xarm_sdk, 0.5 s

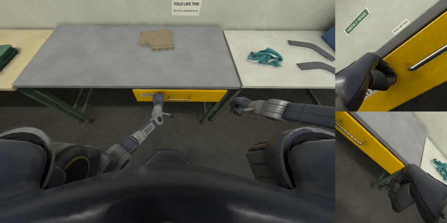R 371 -368 903, -6 -1 -100, 99 8 -6, 0, tips 21 44 80, 17 48 125, 6 44 75, -10 40 66, -22 38 60. L 569 43 751, 70 -4 -71, -71 4 -70, 0, tips 15 -42 124, 21 -51 126, 4 -48 124, -13 -51 122, -27 -53 110. Base. Head 0 64. Camera 93 -2 1476, 44 0 -90, 0 -100 0
right.set_servo_cartesian([370.6, -368.2, 902.7, -176.3, 0.1, 94.8])
right.set_gripper_position(0)
right.move_thumb(20.8, 44.0, 80.2)
right.move_index(17.3, 48.1, 124.6)
right.move_middle(6.0, 43.7, 74.6)
right.move_ring(-10.0, 40.0, 66.0)
right.move_little(-22.5, 38.5, 60.0)
left.set_servo_cartesian([569.2, 43.0, 750.6, -135.2, -0.1, -93.2])
left.set_gripper_position(0)
left.move_thumb(14.5, -41.7, 123.8)
left.move_index(21.2, -51.5, 125.8)
left.move_middle(4.3, -48.0, 123.8)
left.move_ring(-12.6, -50.7, 121.5)
left.move_little(-27.1, -53.1, 109.6)
base.move(0.0, 0.0, 0.0)
head.move(0.0, 64.1)

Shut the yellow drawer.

right.set_servo_cartesian([371.0, -368.2, 902.5, -176.3, 0.1, 94.8])
right.move_thumb(21.5, 44.3, 80.0)
right.move_index(16.9, 48.8, 124.8)
right.move_middle(6.0, 43.3, 74.7)
right.move_ring(-10.0, 40.0, 65.9)
left.set_servo_cartesian([578.5, 43.0, 750.9, -135.3, -0.1, -93.3])
left.move_thumb(14.7, -45.9, 123.2)
left.move_index(20.9, -49.0, 125.0)
left.move_middle(3.7, -50.9, 125.5)
left.move_ring(-12.7, -51.1, 121.1)
left.move_little(-27.2, -53.1, 109.6)
